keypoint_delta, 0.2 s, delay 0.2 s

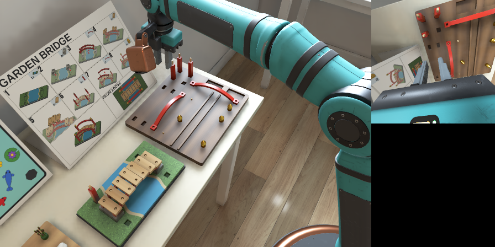R -72 647 749, -1 100 -1, 85 1 -53, 26. Camera 786, -1 79 62, 100 1 0

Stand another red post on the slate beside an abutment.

R523515557501500501502500501
